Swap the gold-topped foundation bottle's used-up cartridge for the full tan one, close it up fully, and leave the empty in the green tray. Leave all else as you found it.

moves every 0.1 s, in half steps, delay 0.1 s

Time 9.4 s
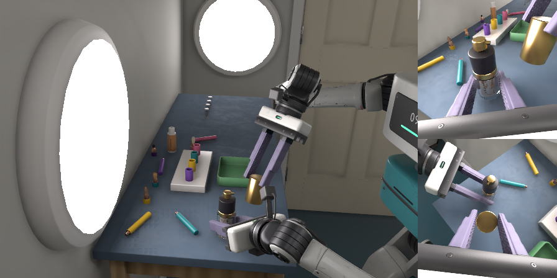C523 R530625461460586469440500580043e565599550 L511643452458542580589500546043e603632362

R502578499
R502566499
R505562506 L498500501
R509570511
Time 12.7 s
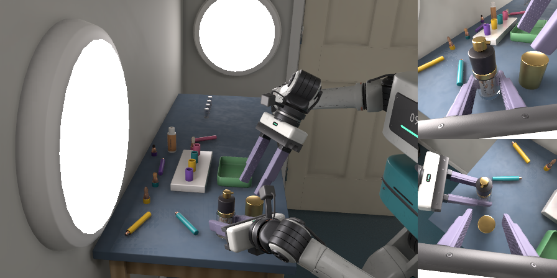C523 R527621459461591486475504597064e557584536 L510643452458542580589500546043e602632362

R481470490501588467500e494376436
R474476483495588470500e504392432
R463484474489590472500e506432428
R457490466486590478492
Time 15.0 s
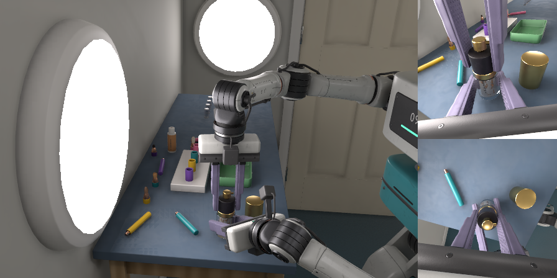C523 R513630448500600500600500507038e556571508 L511643452458542580589500546043e602632362

R501500502500500500500
R500500500500486500500
R500500500500462500500
R500500500500434500500
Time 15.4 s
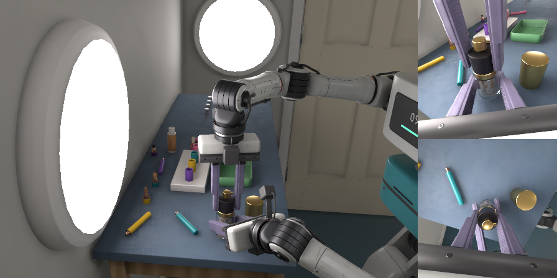C523 R513630448500600500598500520038e556571508 L510643452458542580588500547043e602632362

R500498500500412500500
R500498500500400500500
R500500500500398500500
R500500500498398501500
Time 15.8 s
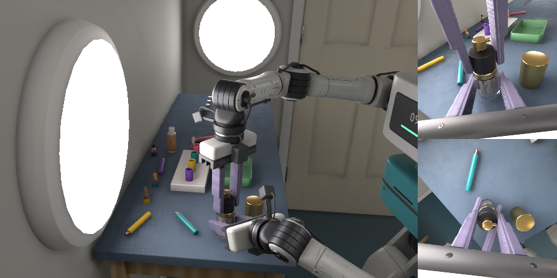C523 R513630448500600500562500579038e556571508 L510643452458542580589500546043e602632362

R500498500498396501500
R500498500500396500500
R500500500500398500500
R500500500500398500500
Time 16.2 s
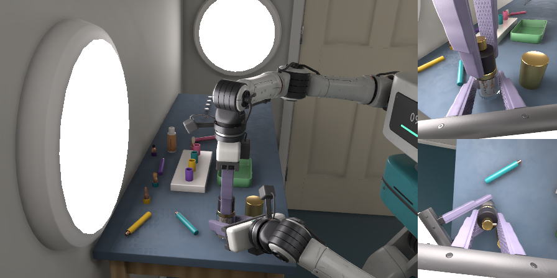C523 R513630448500600500489500599038e556571508 L511643452458542580589500546043e602632362

R500498500499396498500
R500498500499396498500
R500498500500398500500
R500500500500398500500
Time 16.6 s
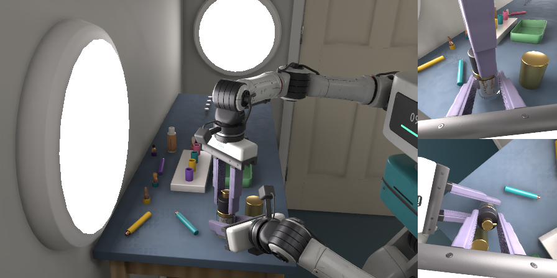C523 R513629448500600500423500564038e556571508 L511643452458542580589500546043e602632362

R502500499499396498500
R502498499499396498500
R502498499500398500500
R502498499500398500500
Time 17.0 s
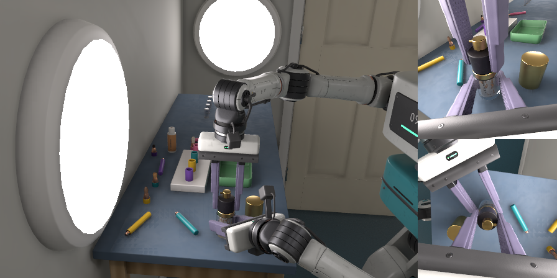C523 R513629448500600500400500492038e556572509 L511643452458542581589500546043e602632362

R502498499502396499500
R500498500502396499500
R502500499500398500500
R502500499500406500500
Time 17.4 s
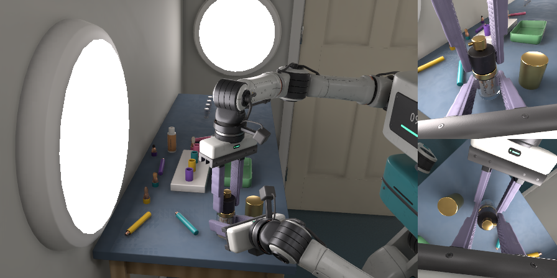C523 R513629448500600500434500425038e556572509 L511643452458542581589500546043e603632362

R502498499502422499500
R502498499502448499511
R500500500500476500500
R501500502
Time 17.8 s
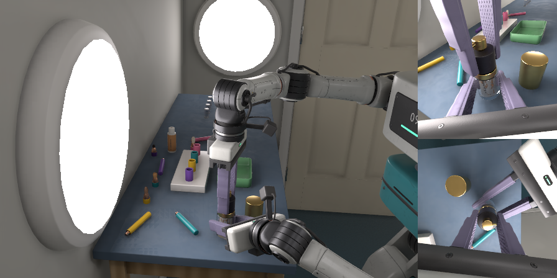C523 R513629448500600500470500405038e556572508 L511643452458542581589500546043e603632362

hold
hold
hold
R500500500502514499500
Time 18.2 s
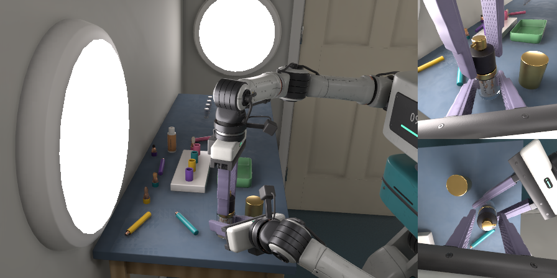C523 R513629448500600500470500405049e556572509 L511643452458542580589500546043e602632362

R500500500502538499500
R500500500500564500500
R498500501500586500500
R500500500500596500500
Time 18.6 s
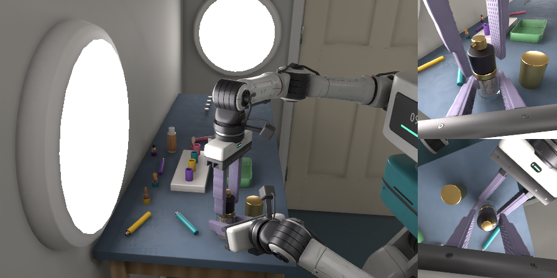C523 R513629448500600500432500427049e556572508 L511643452458542580589500546043e602632362

R500500500500600500500
R500500500500600500500
R500500500500600500500
R500500500500600500500
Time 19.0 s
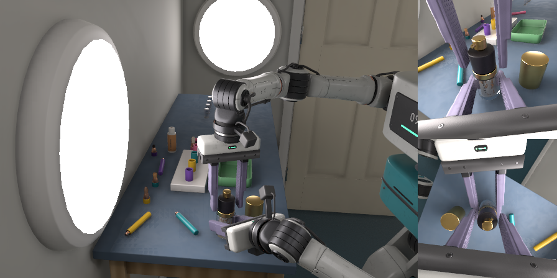C523 R513629448501600500400501493049e556572508 L511643452458542580589500546043e602632362

R500498500501602502500
R500498500501602502500
R500500500500600500500
R500500500500600500500
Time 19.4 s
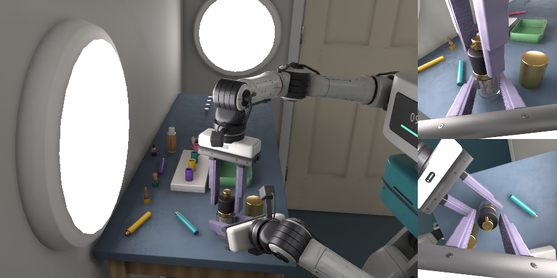C523 R513629448500600500423500564049e556571508 L511643452458542580589500546043e602632362

R500500500500600500500
R500500500500600500500
R500500500500602500500
R500500500500602500500
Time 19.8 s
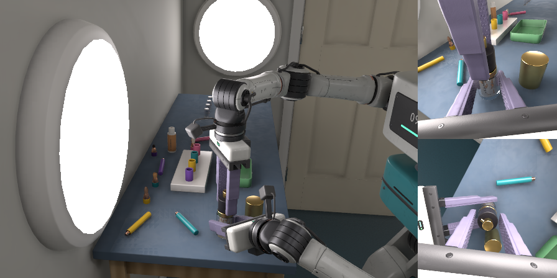C523 R513629448500600500488500599049e556571508 L511643452458542580589500546043e602632362

R500500500500600500500
R500500500500600500500
R500500500500600500500
R500500500500592500500
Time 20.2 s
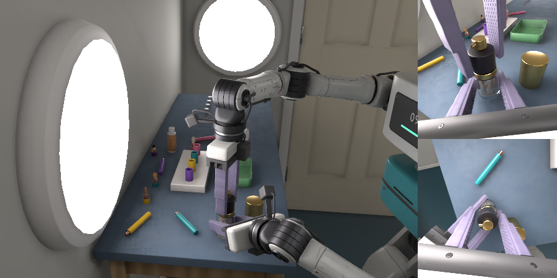C523 R513629448500600500559500581049e556571509 L511643452458542580589500546043e602632362

R500500500502576499500
R500500500502550499500
R502500499500522500500
hold
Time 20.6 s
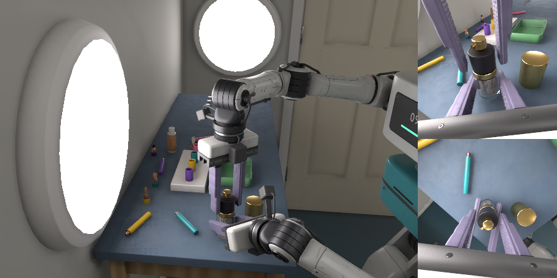C523 R513629448500600500586500552049e557570508 L511643452458542580589500546043e602632362

hold
R500500500500500500460
R500500500500500500460
R500500500500500500460
R500500500500500500460
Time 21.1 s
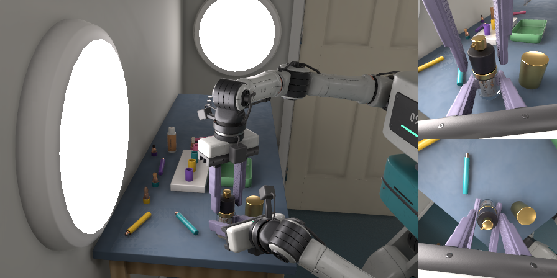C523 R513629448500600500586500551038e557570508 L511643452458542580589500546043e602632362

R500500500500500500490
R500500500500500500490
R500500500500500500490
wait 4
R500500500500474500500
R500500500500444500500
R500500500500422500500
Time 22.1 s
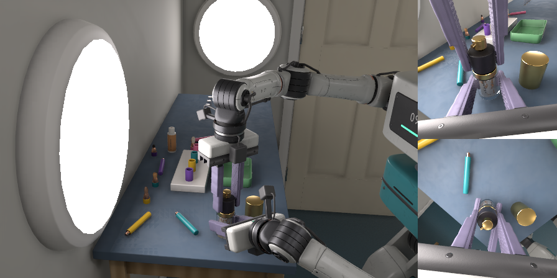C523 R513629448500600500578500563038e557570508 L511643452458542580589500546043e602632362

R500500500500406500500
R500498500500398500500
R500498500500398500500
R500500500498398501500
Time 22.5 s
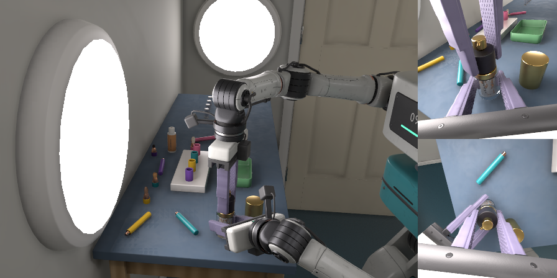C523 R513629448500600500519500598038e557571508 L510643452458542580589500546043e602632362

R500500500498396501500
R500498500500396500500
R500498500500398500500
R500500500500398500500
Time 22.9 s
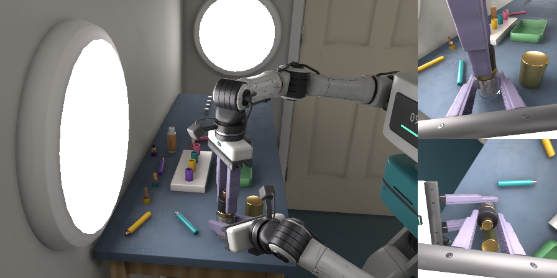C523 R513629448500600500445500584038e556571508 L510643452458542580589500546043e602632362

R500500500499396498500
R499498498499396498500
R500498497500398500500
R502498499500398500500
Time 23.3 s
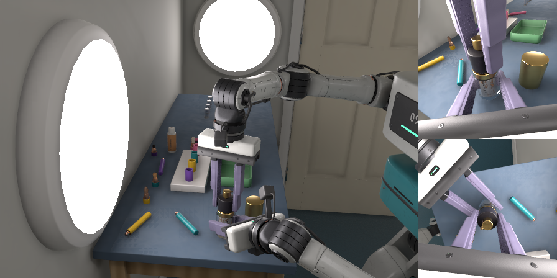C523 R513629448500600500402500522038e556571508 L510643452458542580589499546043e602632362

R502498499500396500500
R502500499499396498500
R502500499499398498500
R502498499500398500500
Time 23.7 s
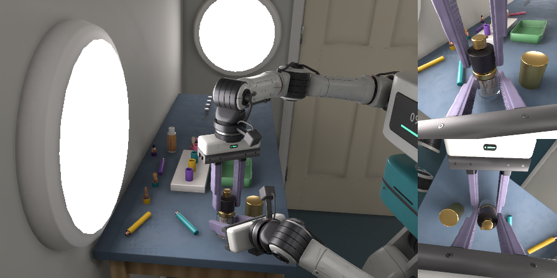C523 R513629448500600500415500447038e556571508 L511643452458542581589500546043e602632362

R502498499500396500500
R502498499500396500500
R502500499502400499500
R502500499502414499500
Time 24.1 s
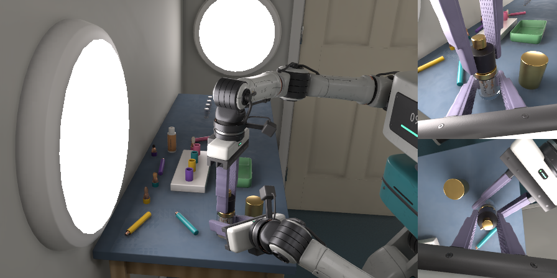C523 R513629448500600500476500403038e556571508 L511643452458542581589500546043e603632362

R500500500500434500511
R501498502500462500500 L498500501
hold
hold
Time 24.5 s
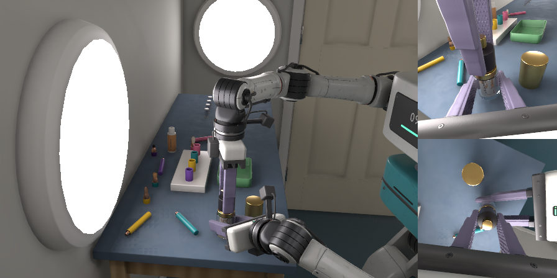C523 R513629448500600500516500401043e556571508 L511643452458542581589500546043e602632362

R500500500502506499500
R500502500500526500500
R500500500500550500500
R498500501500576500500
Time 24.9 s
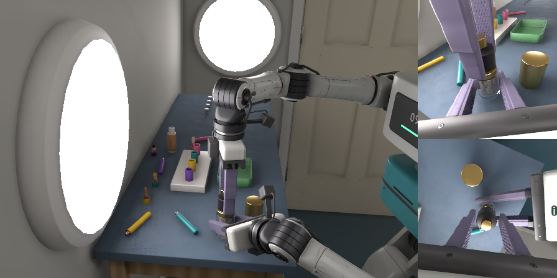C523 R513629448500600500503500400049e556571508 L510643452458542580589500546043e602632362

R500500500500592500500
R500500500500598500500
R498500501500600500500
R500500500500602500500
